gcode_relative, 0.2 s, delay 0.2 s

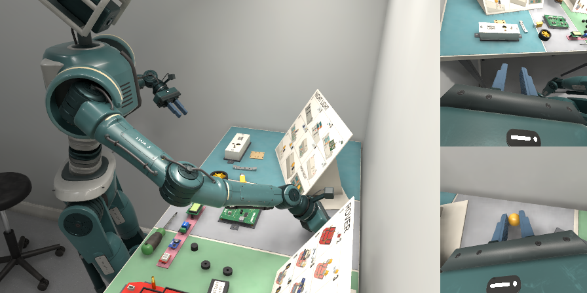R 712 -326 27, 79 -2 -61, -4 -100 0, 23. L 293 370 138, 59 -58 -57, -70 -71 1, 27. Base. Camera 275 -1148 732, 11 89 -45, 99 -12 -1

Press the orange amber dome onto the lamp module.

T1 G91 G1 X-1.9 Y4.3 Z35.4 A0.0 B0.0 C1.9 S0.0
